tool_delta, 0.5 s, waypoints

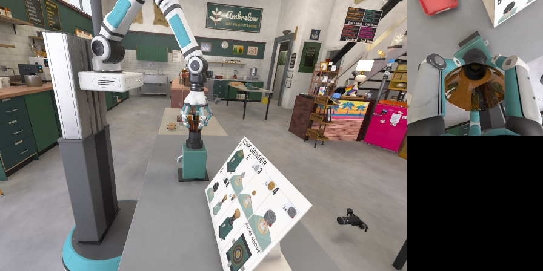R -24 244 849, 0 100 0, -98 0 -21, 74, tips 0 -46 146, 43 -13 146, 26 37 146, -27 36 146, -43 -14 146. Base. Camera 521, 2 33 94, 100 -6 0

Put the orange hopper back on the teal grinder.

R499500506500500500484t500530489i458514479m475464478r527465479l543513477 B500500500
